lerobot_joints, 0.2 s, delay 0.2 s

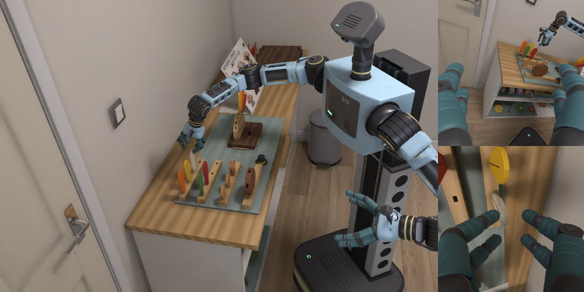R joints 76 43 -76 79 59 -90 67, 601 -318 175, 22 -27 -94, 80 -51 33, 26, tips 19 -21 131, 19 21 131, -19 21 131, -19 -21 131. L joints -34 35 64 117 126 -84 52, 341 395 321, 63 -74 -23, -66 -67 35, 112, tips 19 66 131, 19 -66 131, -19 -66 131, -19 66 131. Torso joints 713. Base. Camera 824 1017 1125, -20 -79 -58, -94 32 -10
{"right_j1.pos": 75.9, "right_j2.pos": 43.5, "right_j3.pos": -75.7, "right_j4.pos": 78.6, "right_j5.pos": 59.1, "right_j6.pos": -90.3, "right_j7.pos": 66.8, "right_grip.pos": 23, "right_thumb_x.pos": 18.6, "right_thumb_y.pos": -21.0, "right_thumb_z.pos": 130.6, "right_index_x.pos": 18.6, "right_index_y.pos": 21.0, "right_index_z.pos": 130.7, "right_middle_x.pos": -18.6, "right_middle_y.pos": 21.1, "right_middle_z.pos": 131.0, "right_ring_x.pos": -18.6, "right_ring_y.pos": -20.9, "right_ring_z.pos": 130.9, "left_j1.pos": -34.0, "left_j2.pos": 35.2, "left_j3.pos": 64.4, "left_j4.pos": 117.3, "left_j5.pos": 125.7, "left_j6.pos": -84.3, "left_j7.pos": 51.9, "left_grip.pos": 100, "left_thumb_x.pos": 18.6, "left_thumb_y.pos": 66.1, "left_thumb_z.pos": 131.0, "left_index_x.pos": 18.6, "left_index_y.pos": -66.2, "left_index_z.pos": 131.0, "left_middle_x.pos": -18.6, "left_middle_y.pos": -66.2, "left_middle_z.pos": 131.0, "left_ring_x.pos": -18.6, "left_ring_y.pos": 66.2, "left_ring_z.pos": 131.0, "t1.pos": 713.5, "forward.pos": 0.0, "left.pos": 0.0, "turn_left.pos": 0.0}

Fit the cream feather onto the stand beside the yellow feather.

{"right_j1.pos": 73.9, "right_j2.pos": 43.1, "right_j3.pos": -76.3, "right_j4.pos": 77.7, "right_j5.pos": 58.0, "right_j6.pos": -87.8, "right_j7.pos": 67.1, "right_grip.pos": 16, "right_thumb_x.pos": 18.6, "right_thumb_y.pos": -17.0, "right_thumb_z.pos": 130.6, "right_index_x.pos": 18.6, "right_index_y.pos": 17.0, "right_index_z.pos": 130.7, "right_middle_x.pos": -18.6, "right_middle_y.pos": 16.0, "right_middle_z.pos": 131.0, "right_ring_x.pos": -18.6, "right_ring_y.pos": -15.9, "right_ring_z.pos": 130.9, "left_j1.pos": -34.0, "left_j2.pos": 35.2, "left_j3.pos": 64.4, "left_j4.pos": 117.4, "left_j5.pos": 125.7, "left_j6.pos": -84.3, "left_j7.pos": 51.9, "left_grip.pos": 100, "left_thumb_x.pos": 18.6, "left_thumb_y.pos": 66.1, "left_thumb_z.pos": 131.0, "left_index_x.pos": 18.6, "left_index_y.pos": -66.2, "left_index_z.pos": 131.0, "left_middle_x.pos": -18.6, "left_middle_y.pos": -66.2, "left_middle_z.pos": 131.0, "left_ring_x.pos": -18.6, "left_ring_y.pos": 66.2, "left_ring_z.pos": 131.0, "t1.pos": 713.4, "forward.pos": 0.0, "left.pos": 0.0, "turn_left.pos": 0.0}
